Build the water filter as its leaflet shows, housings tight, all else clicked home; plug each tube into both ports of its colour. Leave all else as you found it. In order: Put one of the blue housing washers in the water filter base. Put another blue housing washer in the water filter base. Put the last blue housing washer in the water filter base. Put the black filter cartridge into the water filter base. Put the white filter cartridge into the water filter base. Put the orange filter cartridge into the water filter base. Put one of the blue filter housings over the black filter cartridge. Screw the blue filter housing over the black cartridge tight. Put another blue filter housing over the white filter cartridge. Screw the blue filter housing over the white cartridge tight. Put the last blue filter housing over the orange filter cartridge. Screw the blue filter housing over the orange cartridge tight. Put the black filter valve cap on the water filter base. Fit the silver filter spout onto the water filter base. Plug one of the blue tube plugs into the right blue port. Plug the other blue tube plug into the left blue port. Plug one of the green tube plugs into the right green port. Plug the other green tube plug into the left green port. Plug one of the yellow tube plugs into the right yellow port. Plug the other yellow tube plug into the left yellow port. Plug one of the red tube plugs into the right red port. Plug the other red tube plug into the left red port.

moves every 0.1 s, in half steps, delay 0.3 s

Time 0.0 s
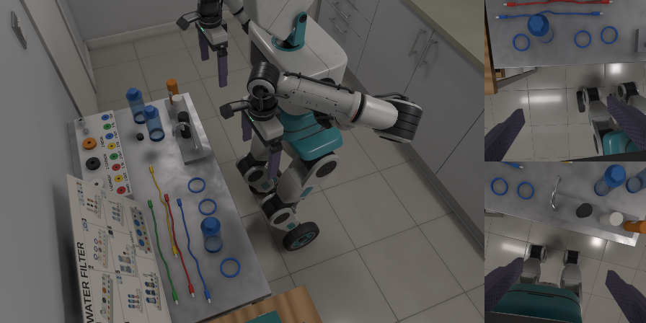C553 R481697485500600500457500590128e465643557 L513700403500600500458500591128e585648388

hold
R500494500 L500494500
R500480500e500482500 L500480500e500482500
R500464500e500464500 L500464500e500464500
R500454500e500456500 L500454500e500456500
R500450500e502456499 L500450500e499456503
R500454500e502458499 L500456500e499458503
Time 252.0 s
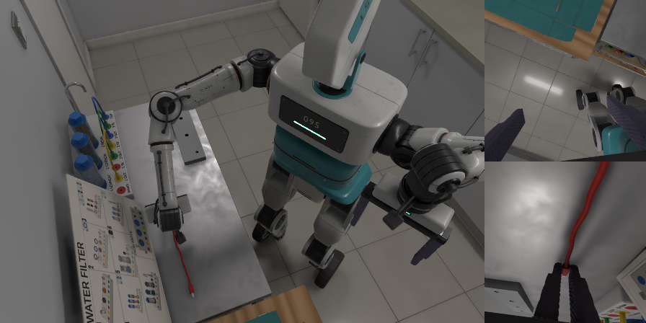C553 R438773416478571567405500469011e449686435 L576684335500600500424500564128e647633352

hold
R490474511479496501500
R482450520457494502500
R477450525446496506500
R477464528448498510500
R476474526449502512500
R476480526449506512500e500496646
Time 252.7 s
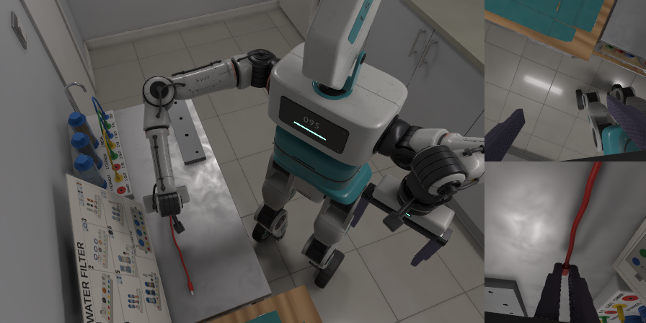C553 R436767418476581554406493467011e444678448 L576684335500600500424500564128e647633352

R474484527450508513500e514510645
R474486527450512513500e529526643
R474490527450516513500e542542638
R471490526453520514500
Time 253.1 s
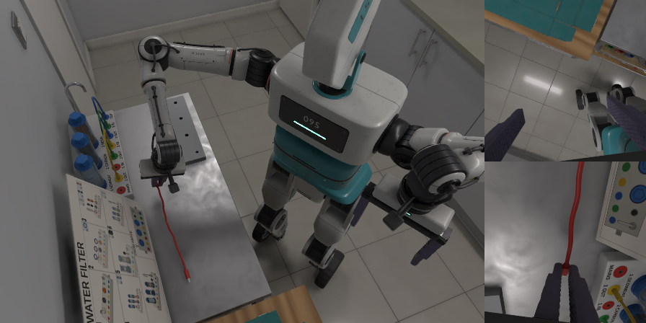C553 R430761423468593518407473475011e440673481 L576684335500600500424500564128e647632352

R471490529453524511500
R471492526454526509500
R470494524454528509500
R470496524457532507500
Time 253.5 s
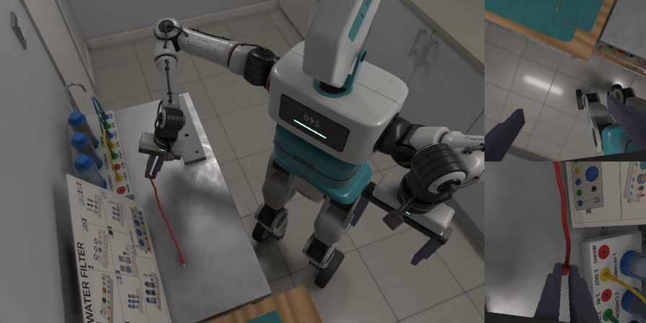C553 R424758429458590487409458499011e448681511 L576683335500600500424500564128e647632352

R470496524460534503500
R469496523462536502500
R468498521462540499500e527506521
R467500519465542495500e513502511
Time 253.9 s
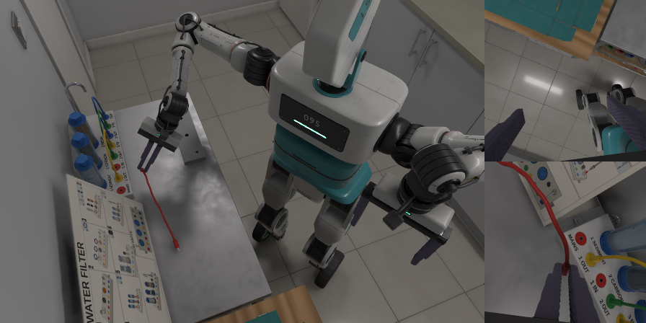C553 R418757435448579468416458534011e462688530 L576684335500600500424500564128e647632352

R467500519468544493500e501498502
R466500518472546491500e487494489
R465502516475548489500e473490479
R459502513480546489500e466486474
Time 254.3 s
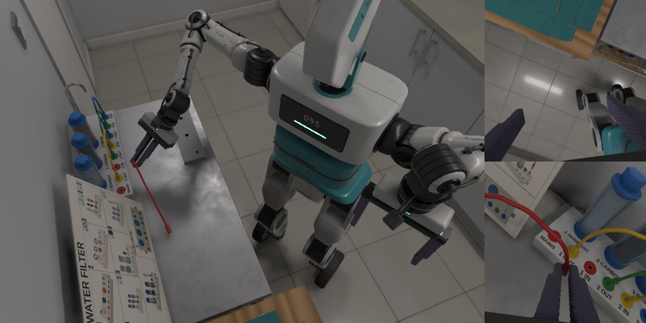C553 R411756439438570463430474567011e469690535 L576684335500600500424500564128e647632352

R442508508484534489500
R433512505488522491500
R455506503492512495500
hold
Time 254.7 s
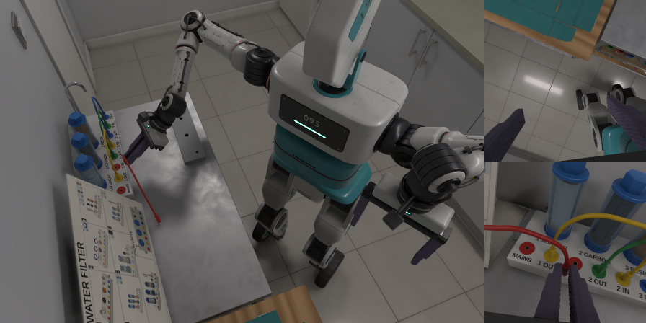C553 R403756443432568473457493590011e464688531 L576684335500600500424500564128e647632352

R500498500500500500500
hold
hold
R500506500
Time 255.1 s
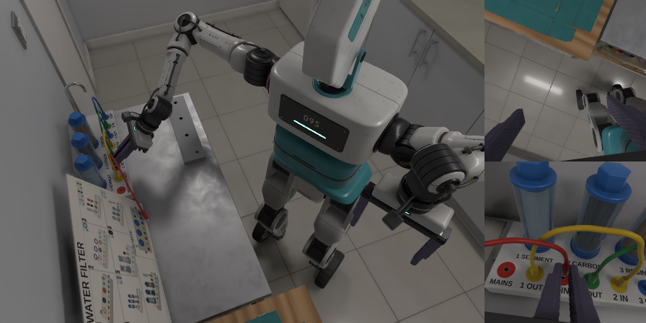C553 R393758444433570476467500594011e460687528 L575684335500600500424500564128e647632352

R500512500499498498500
R500516500
R500518500
R502512499
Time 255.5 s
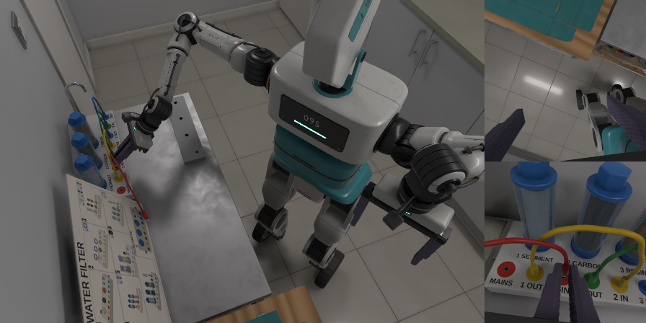C553 R393759444433570476467500594011e460687527 L576684335500600500424500564128e647632352

hold
hold
R503520501501500495500
R504532502502500492500
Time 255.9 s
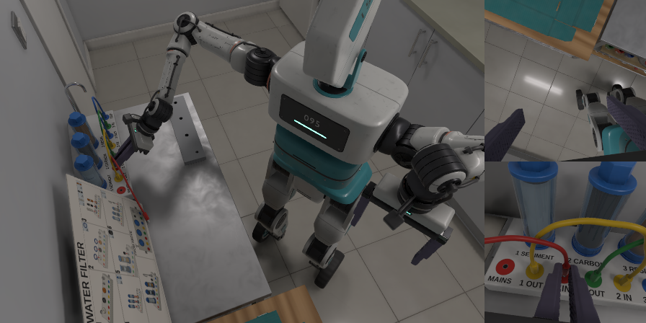C553 R393761443433570475466501594011e460687527 L576684335500600500424500564128e647632352

R506542503503500489500
R508550505
R509554507502500492500
R511554507501500495500
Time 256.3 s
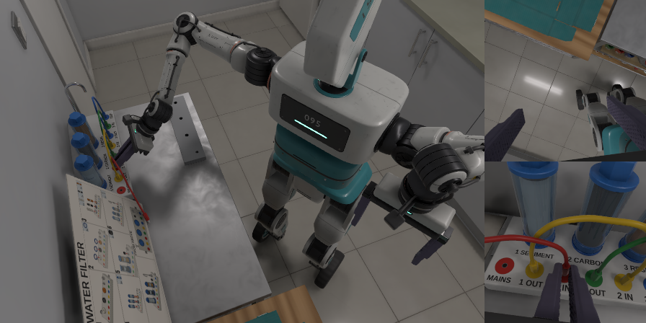C553 R393762443433570476466501594011e459686526 L576684335500600500424500564128e647632352

R508548505508500482500
R505544504511500468500
R504530502505500481500
R501514502498498501500
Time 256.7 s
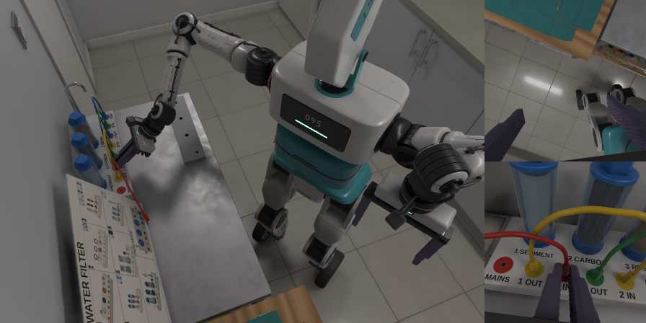C553 R393763443430567475467500594011e458686526 L576684335500600500424500564128e647632352

R501504502497498506500
R500494500499500505500
hold
hold
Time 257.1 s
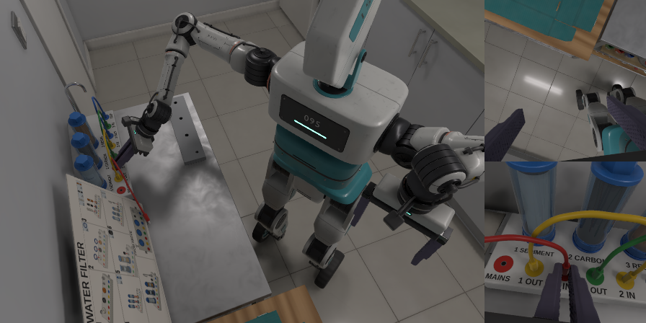C553 R393763443434571476466501594011e459686526 L576684335500600500423500564128e647632352

hold
R500492500498500501512
hold
R500492500499500503500
hold
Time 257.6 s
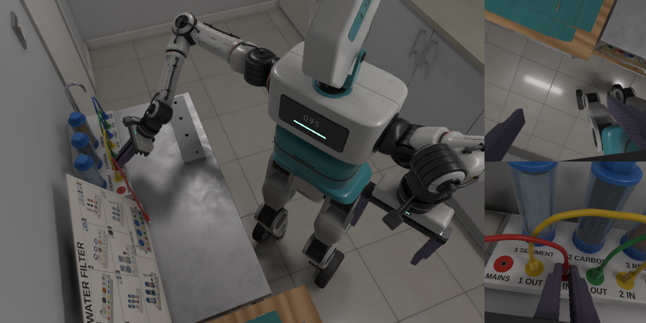C553 R393763443433570476467501594011e459686526 L575683335500600500424500564128e647632352

hold
R501504502
hold
hold
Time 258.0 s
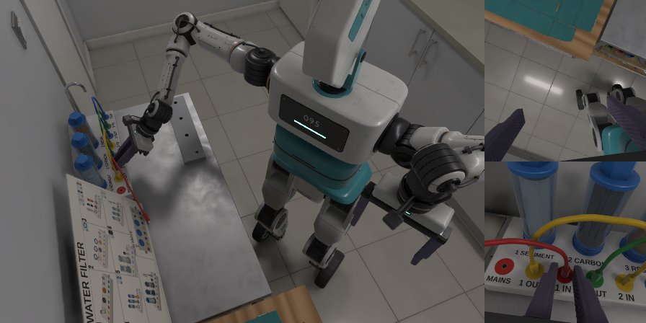C553 R393762443433570475466501594023e459686526 L576683335500600500424500564128e647632352

hold
hold
R527496510e511496514
R554492517499500498500e526494529
R564490511493504492500
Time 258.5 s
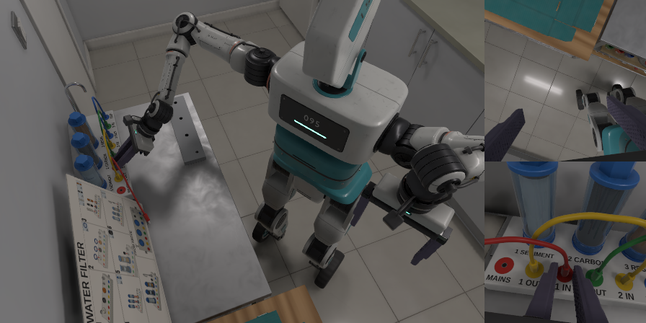C553 R393762443433570475467501594023e459686526 L576684335500600500424500564128e647632352

R564492495486508485500
R559498458480510474500
R553502425475514469500
R550502408469516467500
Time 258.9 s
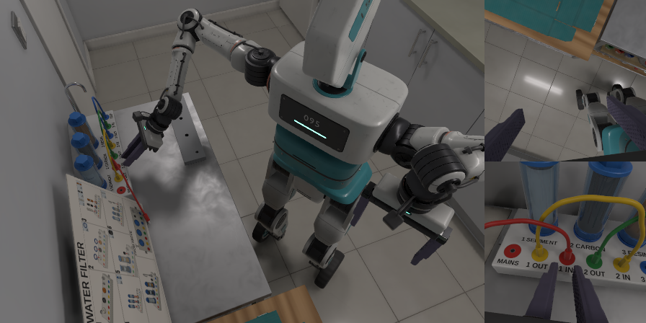C553 R403761446434571475468504595023e464686531 L576684335500600500424500564128e647632352

R551502405466516466500
R548500404466514469500
R547500403464514470500
R546500401462514471500
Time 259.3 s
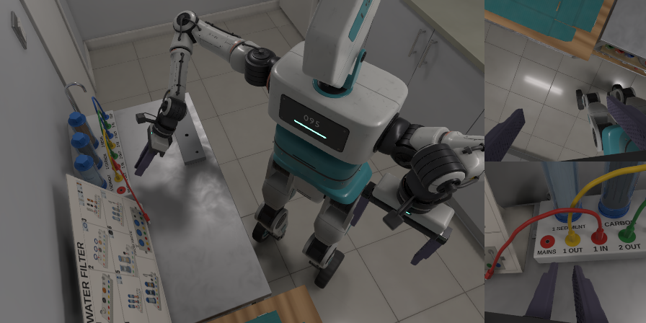C553 R415761432447578467481527594023e459685526 L576684335500600500423500564128e647632352

R543498407464514475500
R528498444477508485500
R510500482
hold
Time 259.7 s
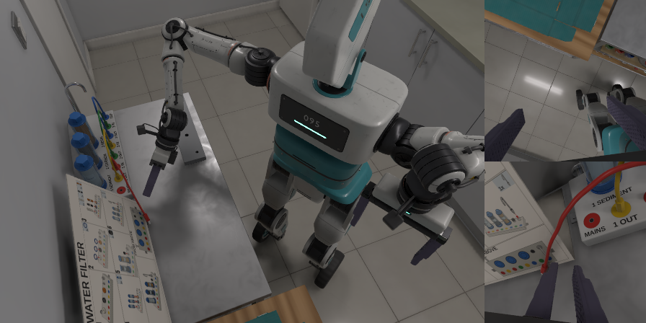C553 R426761410461577451501554584023e451685515 L576684335500600500424500564128e647632352

R498500501500500500500
R497504499
R490518487500502500500e487498478
R483534475e478498455
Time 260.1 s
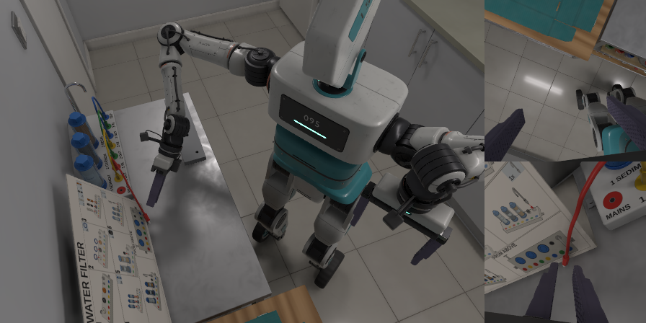C553 R429761403464575444508562578023e448685511 L576684335500600500424500564128e647632352

R478538471501502502500e480506454
R482536473e483508464
R488524484
R494510494
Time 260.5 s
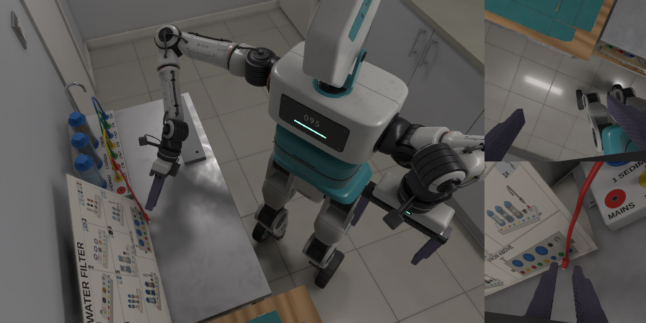C553 R427765400463575445509562578023e446685506 L576684335500600500424500564128e647632352

R499504498
hold
hold
R500500500500500500477
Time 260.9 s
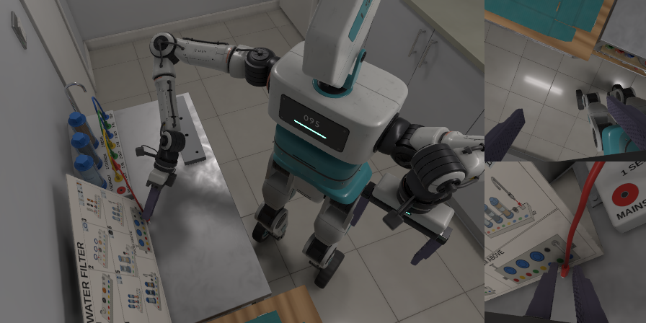C553 R424770396462575445509561578023e444687501 L576684335500600500424500564128e647632352

hold
hold
hold
hold
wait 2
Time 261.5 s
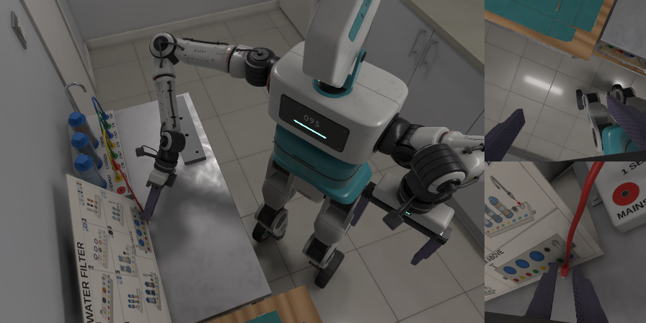C553 R424770396462575445509562578015e443687500 L576684335500600500424500564128e647632352

hold
R494474522514494508500
R488450547529488518500
R482452557537484523500
R475464556540482528500
R467474554539482531500
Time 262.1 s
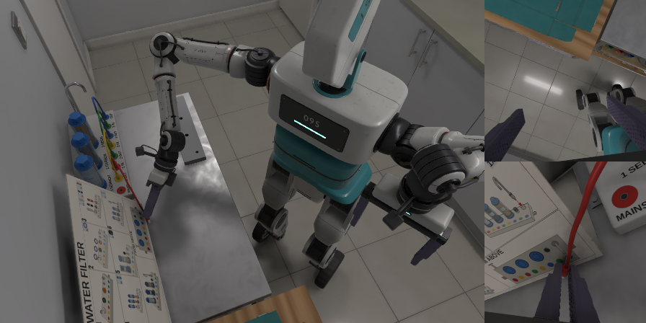C553 R424768398461576448506559581011e444686502 L575684335500600500424500564128e647632352

R463478552537484532500
R457484549534484534500
R448490542530484536500
R433502528524486530500e498498497
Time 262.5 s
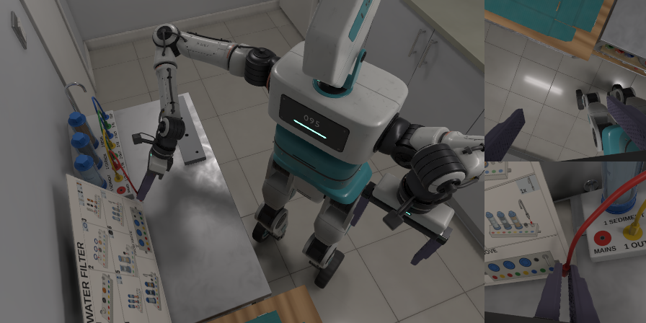C553 R419759410451580464484533593011e446683506 L576684335500600500424500564128e647632352

R428510515517492520500e496498489
R454508504508496509500e497500490
R484502500502498503500e499500498
Re500500500
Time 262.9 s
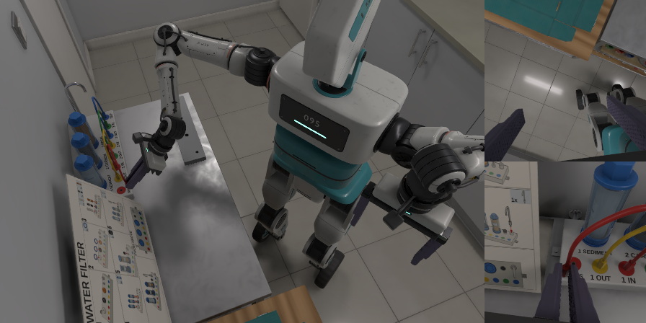C553 R407757419436573475468505595011e446683507 L576683335500600500424500564128e647632352

hold
hold
R501504502
R503508501
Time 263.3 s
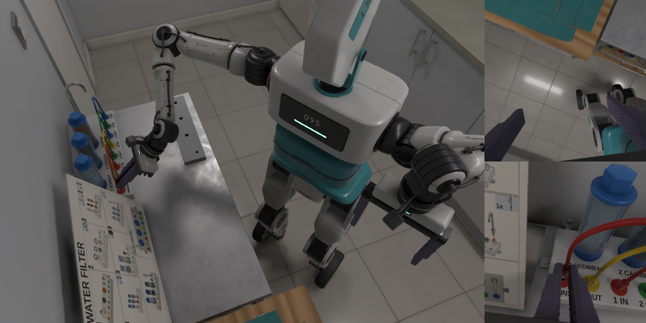C553 R401758420433571476466500594011e446683506 L576684335500600500424500564128e647632352

R502514499
R500518500
R500514500
R501510502502500499500
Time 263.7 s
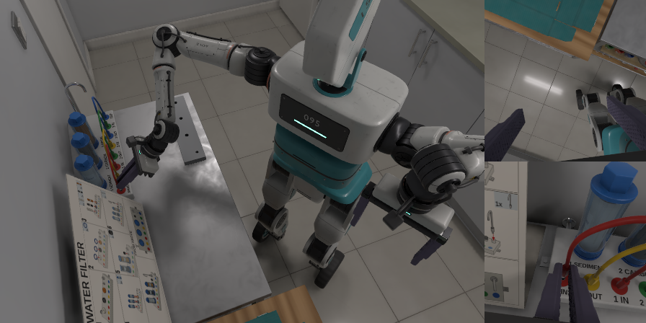C553 R401759420433571476466500594011e445683506 L576684335500600500424500564128e647632352

hold
hold
R503520501502500496500
R503532501503500494500
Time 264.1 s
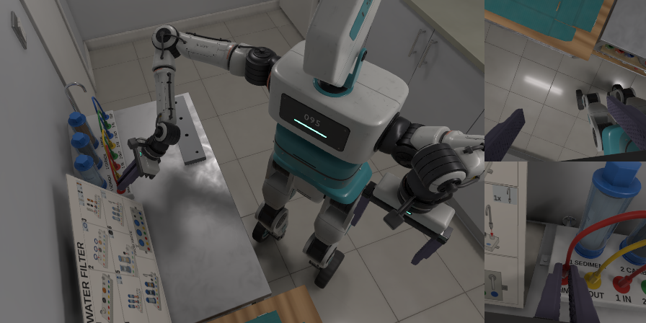C553 R401761420433570476467500594011e445683505 L576684335500600500424500564128e647632352

R504542502503500489500
R506550503
R509554507501500495500
R511556507502500496500
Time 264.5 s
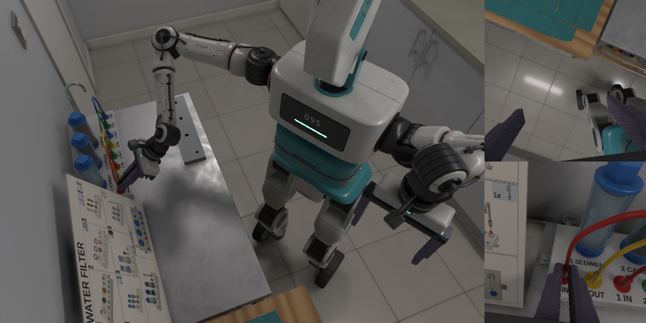C553 R401762420433570477467499594010e445683503 L576684335500600500424500564128e647632352

R506552506507498480500
R502544503510498466500
R502530503507500480500
R499514503499500503500
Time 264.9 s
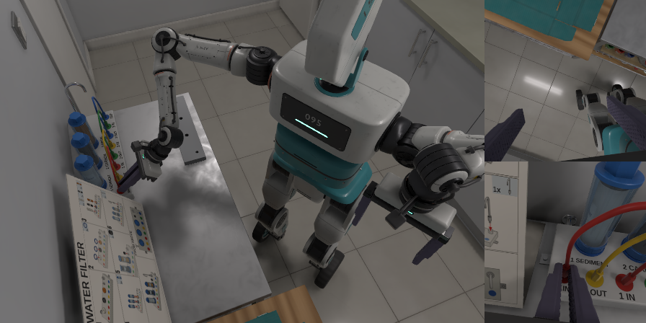C553 R401763420429567476468499595010e444685502 L576684335500600500424500564128e647632352

R498504501498500508500
R498494501499500505500
R497494499
R497492499499502503500
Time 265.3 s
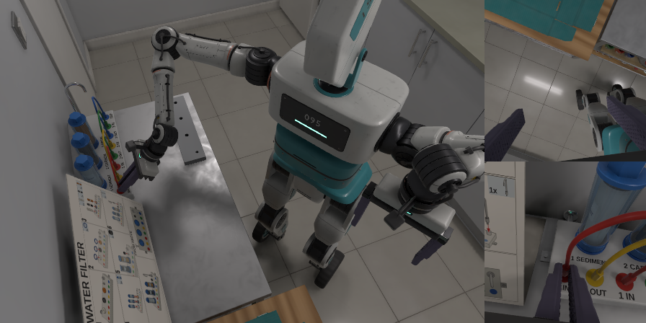C553 R401763420434572477466500594010e445684504 L576684335500600500423500564128e647632352

hold
hold
R497492499499500503513
hold
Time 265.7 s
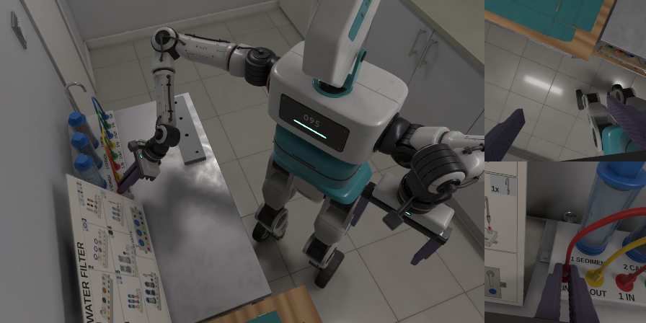C553 R401763420433571477466499594010e445684504 L576684335500600500423500564128e647632352

hold
hold
hold
hold
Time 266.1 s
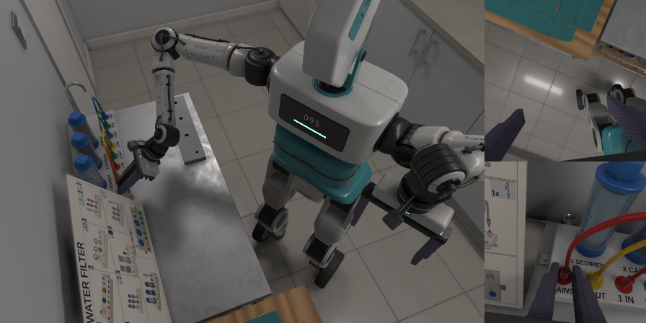C553 R400762420433570477467499594023e445684504 L576683335500600500424500564128e647632352

hold
hold
hold
R528496509
R558490519499500498527
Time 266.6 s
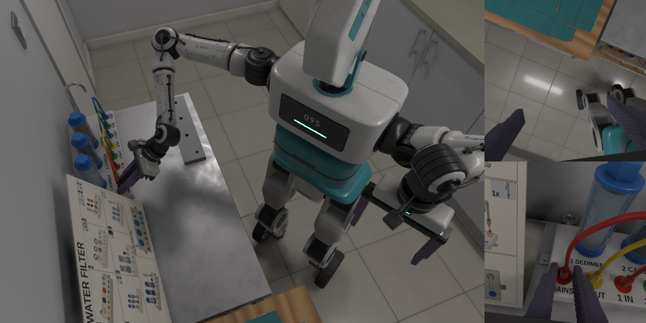C553 R401762420432570477467499594023e445684504 L576684335500600500424500564128e647632352

R574486526501500490500
R583486530507500480500
R594484533511500468500
R598482533513500462500
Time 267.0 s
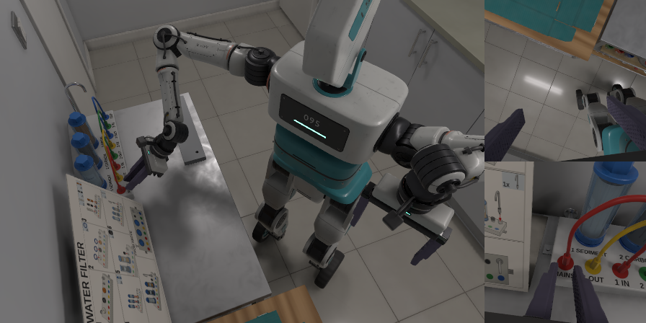C553 R409761423434571477467500594023e446684507 L576684335500600500424500564128e647632352

R563486521508500474500
R522496506
R502500499502500496500
hold
